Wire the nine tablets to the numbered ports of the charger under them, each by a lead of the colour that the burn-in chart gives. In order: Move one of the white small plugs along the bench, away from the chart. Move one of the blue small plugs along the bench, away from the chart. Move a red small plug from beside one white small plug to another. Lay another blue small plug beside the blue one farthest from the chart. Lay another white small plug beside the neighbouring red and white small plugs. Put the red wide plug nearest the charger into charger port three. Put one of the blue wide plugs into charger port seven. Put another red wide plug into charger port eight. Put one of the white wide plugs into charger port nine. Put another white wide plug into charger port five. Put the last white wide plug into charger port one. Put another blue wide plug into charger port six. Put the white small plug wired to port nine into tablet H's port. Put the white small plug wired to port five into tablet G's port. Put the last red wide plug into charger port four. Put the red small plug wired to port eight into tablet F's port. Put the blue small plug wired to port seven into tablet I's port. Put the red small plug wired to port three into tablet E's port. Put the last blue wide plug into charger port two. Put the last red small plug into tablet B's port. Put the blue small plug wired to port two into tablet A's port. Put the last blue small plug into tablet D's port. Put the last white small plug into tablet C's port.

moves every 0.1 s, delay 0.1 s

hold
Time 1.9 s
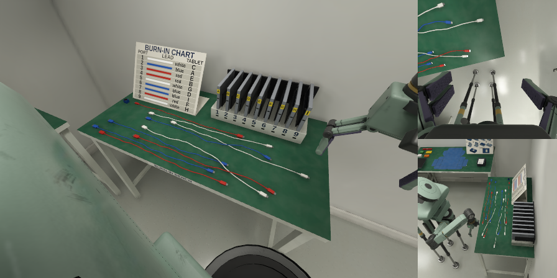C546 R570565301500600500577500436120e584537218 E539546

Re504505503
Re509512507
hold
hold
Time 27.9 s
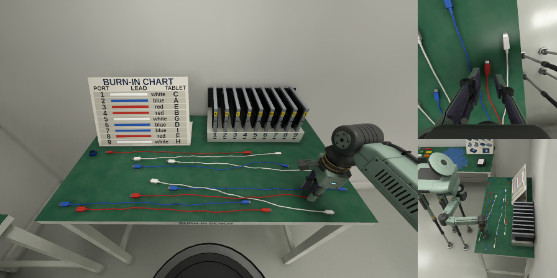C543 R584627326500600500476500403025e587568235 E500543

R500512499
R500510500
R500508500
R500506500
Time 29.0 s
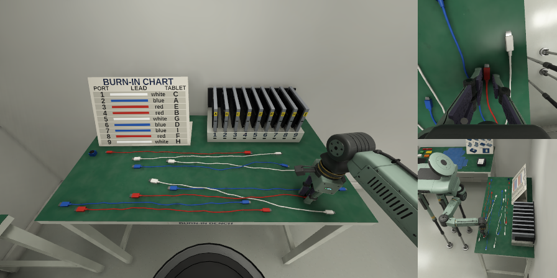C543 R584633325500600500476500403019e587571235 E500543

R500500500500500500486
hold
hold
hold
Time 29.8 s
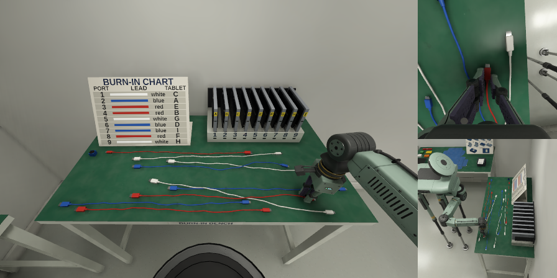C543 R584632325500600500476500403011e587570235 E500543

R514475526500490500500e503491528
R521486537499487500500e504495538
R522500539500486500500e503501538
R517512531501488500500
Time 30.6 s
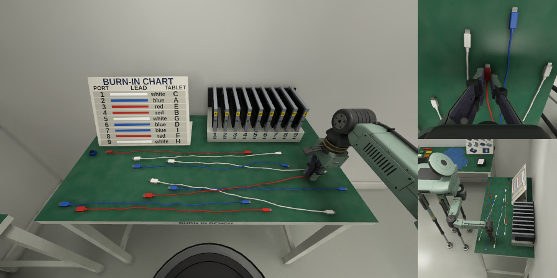C543 R595630345499600499501499400011e589570255 E500543

R500505500
R500501499
hold
hold
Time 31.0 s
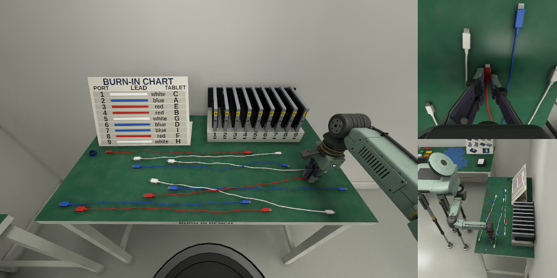C543 R595633345500600499501499400011e589572255 E500543

R500500500501500500518
hold
R500500500500500500500
hold
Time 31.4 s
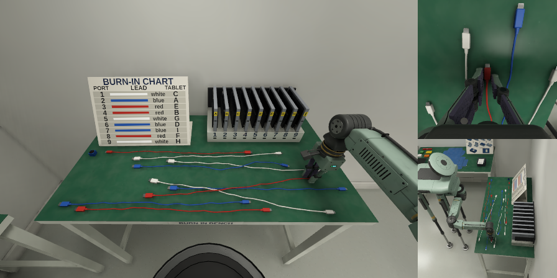C543 R595633345500600500501500400018e589572255 E500543

hold
hold
R499493501
R498479502500501500500
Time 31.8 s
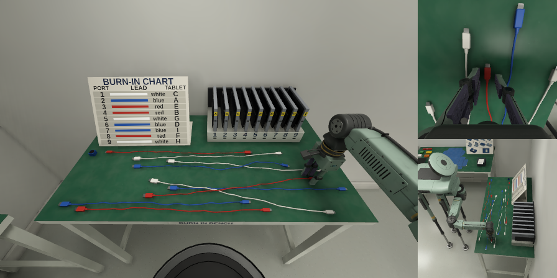C543 R595633345500600500501500400029e589572255 E500543

R490469508500505500500e498482509
R477467517500511500500e497479518
R467472526500515500500e495480526
R462484530500517500500
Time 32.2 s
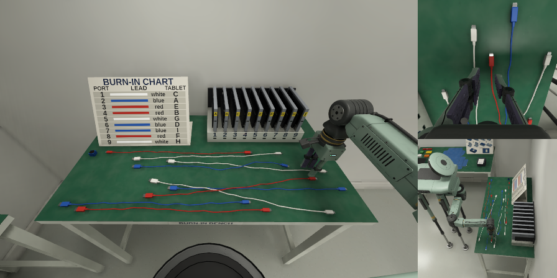C543 R592623348500600500496500400029e588566259 E500543

R466499528500516500500
R475512521501512500500
R485519512501507500500
R494519504500503500500
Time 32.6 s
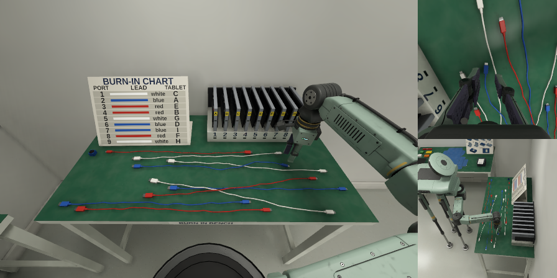C543 R576619360500600500470500405029e586563270 E500543

R498515501
R500507500
hold
hold
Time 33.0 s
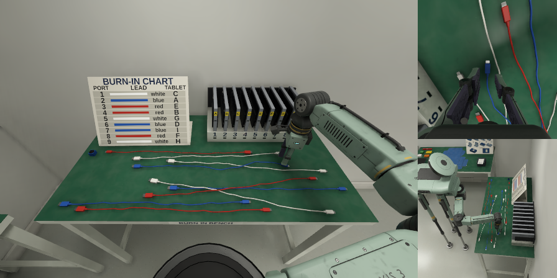C543 R574625362500600500468500405029e586566272 E500543

hold
R500505500500500500490
R499511499
R499513499e501504498
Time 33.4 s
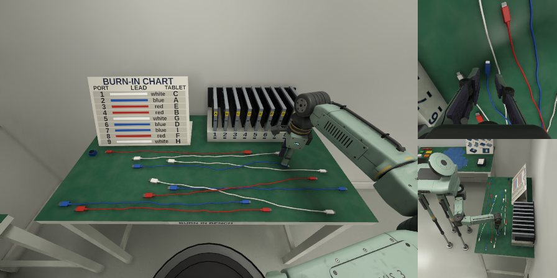C543 R574626362500600500468500405028e586567272 E500543

R500512500500501501500e501504498
R500510500e501504498
R500509500500500500500
R500506500
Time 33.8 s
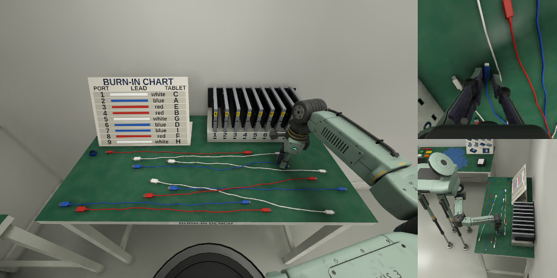C543 R574632361499600500467500406019e587569272 E500543

R500503500
hold
hold
R500501500500500500491
R500501500500500500491
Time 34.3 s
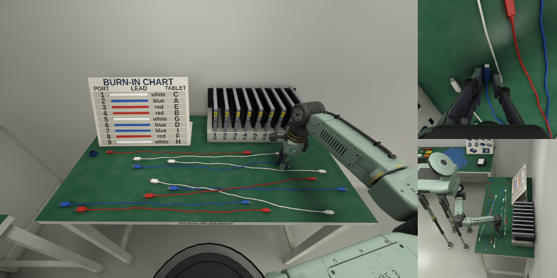C543 R574634361500600500467500406019e587570272 E500543

R500501500500500500491
R500500500500500500486
R500500500
hold
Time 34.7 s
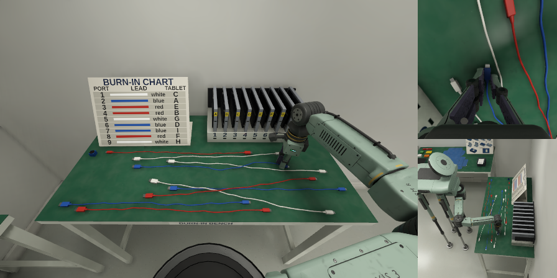C543 R574634361500600500467500406011e587570272 E500543

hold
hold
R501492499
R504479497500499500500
